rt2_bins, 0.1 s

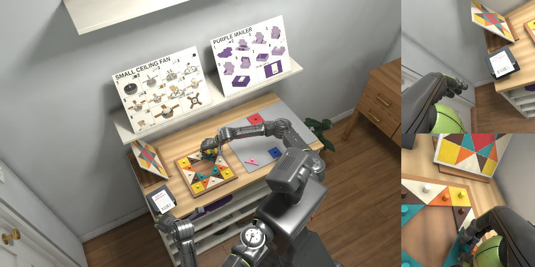R 568 -71 885, 0 0 -100, 85 52 0, 6, tips 15 35 124, 24 55 125, 6 57 125, -10 42 58, -21 41 53. L 310 399 1123, -1 -1 -100, -100 0 1, 96, tips 15 12 123, 21 -106 124, 4 -106 125, -13 -107 122, -28 -104 102. Base. Camera -173 638 2400, 46 -41 -79, -72 -70 -5

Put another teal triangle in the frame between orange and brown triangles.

0 128 128 123 130 128 126 255 128 128 128 128 128 128 128 128 128 128 128 128 128 128 128 128 128 128 128 128 128 0 128 128 128 128 128 128 128 128 128 128 128 128 128 128 128 128 128 128
